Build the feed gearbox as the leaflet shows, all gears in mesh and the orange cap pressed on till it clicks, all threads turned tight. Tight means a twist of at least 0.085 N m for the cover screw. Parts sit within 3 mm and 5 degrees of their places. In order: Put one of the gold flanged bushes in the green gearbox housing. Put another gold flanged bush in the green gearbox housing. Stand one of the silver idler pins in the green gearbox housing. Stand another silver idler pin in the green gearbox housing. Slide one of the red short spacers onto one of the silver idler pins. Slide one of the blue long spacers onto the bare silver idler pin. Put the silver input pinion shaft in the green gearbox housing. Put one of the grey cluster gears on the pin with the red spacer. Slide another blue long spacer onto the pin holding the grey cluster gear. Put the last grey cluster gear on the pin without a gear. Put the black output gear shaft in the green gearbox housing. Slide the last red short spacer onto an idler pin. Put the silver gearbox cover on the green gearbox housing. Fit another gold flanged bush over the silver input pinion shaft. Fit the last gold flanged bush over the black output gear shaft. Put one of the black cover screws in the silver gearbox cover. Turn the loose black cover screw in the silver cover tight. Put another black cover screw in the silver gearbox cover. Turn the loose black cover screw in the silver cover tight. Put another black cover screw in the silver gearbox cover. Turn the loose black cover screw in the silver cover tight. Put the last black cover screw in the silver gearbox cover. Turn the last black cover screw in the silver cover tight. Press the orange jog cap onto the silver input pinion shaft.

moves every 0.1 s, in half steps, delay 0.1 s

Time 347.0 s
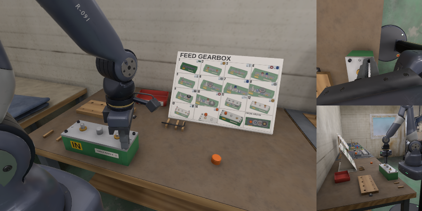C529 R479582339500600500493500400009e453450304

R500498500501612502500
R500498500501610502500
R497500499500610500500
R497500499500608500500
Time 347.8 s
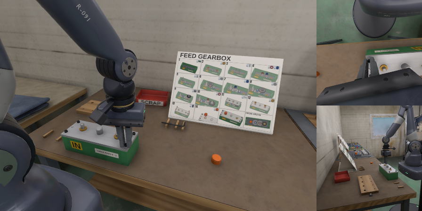C529 R479582339501600500401501517009e453450304

R497500499501608502500
R496500500501608502500
R496500500501608502500
R496500500501610502500
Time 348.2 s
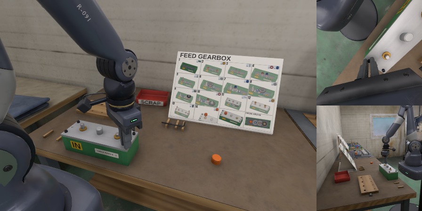C529 R479582339501600500446501584009e453450305

R496500500501610502500
R496500500501608502500
R496500500503608501500
R496500501503608501500
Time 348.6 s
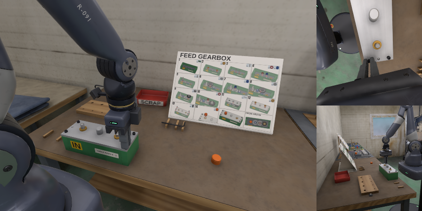C529 R479582339501600499526500597009e453450305

R496500501501610502500
R496500501501608502500
R496500501501610502500
R496500501503610501500
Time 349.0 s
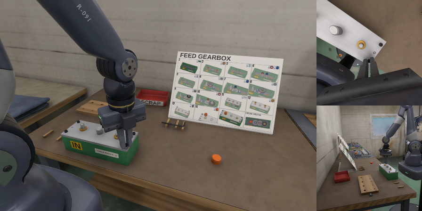C529 R479582339500600499588500547009e453450305

R496500501503610501500
R496500501501602502500
R496500501501564502500
hold
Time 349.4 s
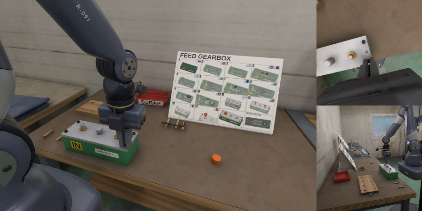C529 R479582339500600500595500468009e453450304

hold
R498500501500500500500
hold
hold
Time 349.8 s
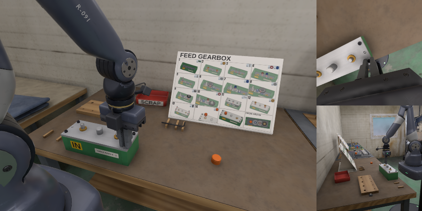C529 R479582339500600500591500459009e453450304

R499500503501498502510
R499500503501498502508
R498498501
hold
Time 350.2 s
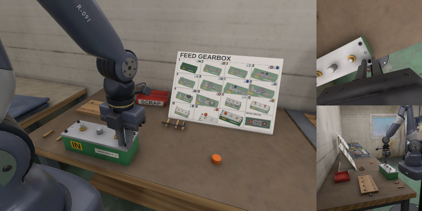C529 R479582339500600500591500459017e453450305

R499500498500492500500
R500500500500454500500
R500500500499412498500
R502500499499394498500
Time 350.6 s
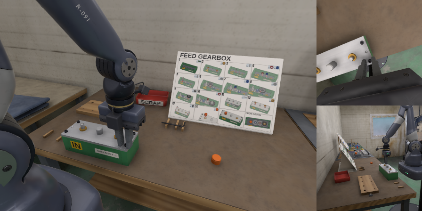C529 R479582339500600500596500473017e453450304

R502500499500392500500
R500500500500392500500
R500500500500390500500
R500500500500392500500
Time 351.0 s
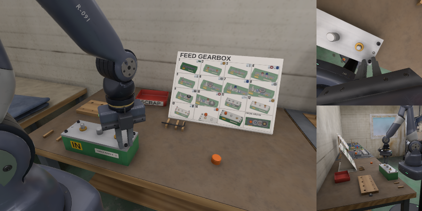C529 R479582339500600500586500552017e453450305

R502500499500392500500
R499500498500392500500
R499500498500390500500
R500500500500392500500
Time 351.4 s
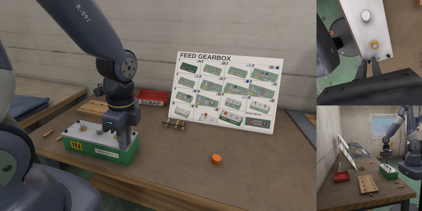C529 R479582339500600500520500598017e453450304

R500500500500392500500
R500500500499392498500
R502500499499390498500
R502500499500390500500
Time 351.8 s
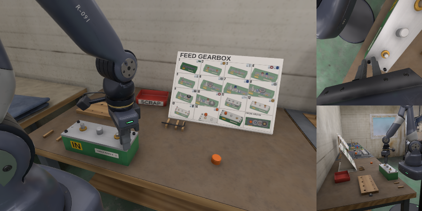C529 R479582339500600500441500581017e453450305

R500500500500392500500
R500500500500392500500
R500500500499390498500
R502500499499390498500
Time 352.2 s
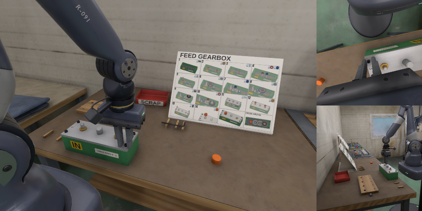C529 R479582339500600500401500511016e453450305

R499500498500390500500
R499500498500390500500
R502500499500390500500
R502500499499392498500
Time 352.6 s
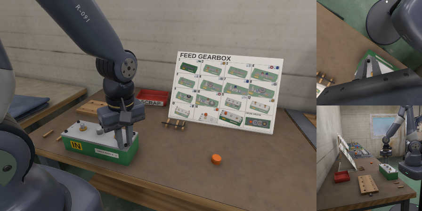C529 R479582339500600500425500434017e453450304

R500500500499392498500
R500502500500390500500
R502502499500392500500
R502502499499390498500
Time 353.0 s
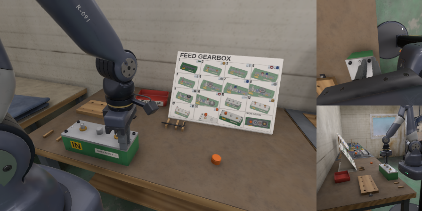C529 R479582339500600500498500400017e453450305

R500502500499400498483
R500502500500436500500
hold
hold
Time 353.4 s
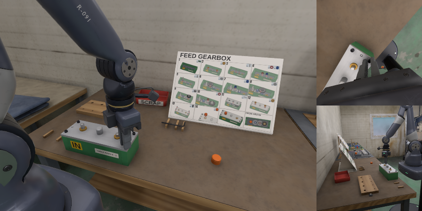C529 R479582339500600500562500421009e453450305

R498502501500508500500
R498502501501546502500
R498502501503588501500
R498502501500608500500
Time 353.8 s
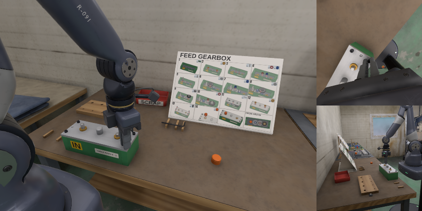C529 R479582339500600500551500414009e453450305

R498502501500612500500
R498502501503612501500
R498504501501612502500
R498504501501612502500
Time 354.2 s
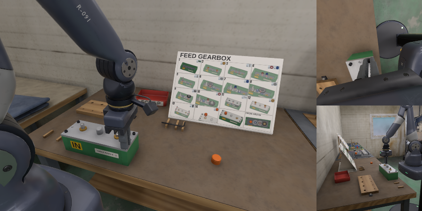C529 R479582339500600500473500404009e453450305

R498504501500612500500
R498506501500612500500
R497506499501612502500
R497508499503614501500
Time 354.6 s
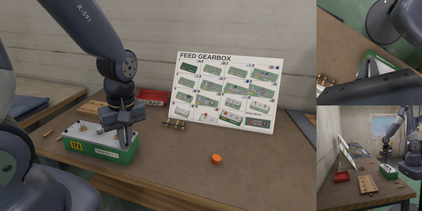C529 R479582339500600500411500455009e453450305

R497508499500612500500
R497508499500612500500
R497508499500612500500
R497508499503612501500
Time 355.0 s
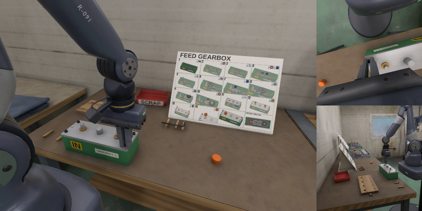C529 R479582339500600500406500535008e453450305

R497508499502614499500
R497508499500614500500
R496508500501612502500
R496508500501612502500
